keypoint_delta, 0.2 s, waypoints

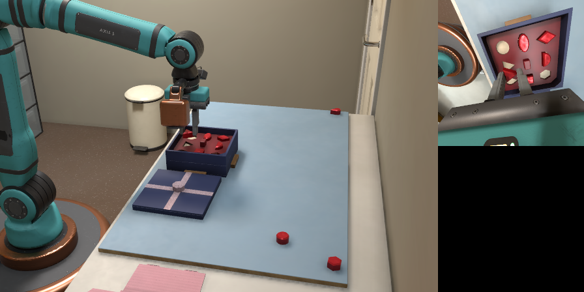R -91 591 1234, 0 100 0, 97 0 -23, 26. Base. Camera 695, -1 46 89, 100 1 0

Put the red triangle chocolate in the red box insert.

R499500504504500501495500503 B500500500
